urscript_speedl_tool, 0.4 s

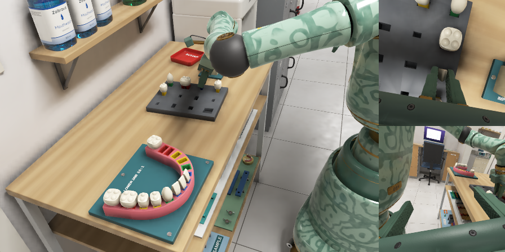R 413 453 1028, -49 10 -87, -82 -41 41, 110. L 8 542 942, -32 94 11, 32 -1 95, 16. Camera 589, -4 61 79, 100 7 0

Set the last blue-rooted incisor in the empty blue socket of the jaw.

speedl(in_tool([0.000, 0.000, 0.000, 0.00, 0.00, 0.00]), a=5) # right
rq_move(0) # right
speedl(in_tool([0.032, -0.006, -0.094, 0.01, 0.00, -0.02]), a=5) # left
rq_move(255) # left
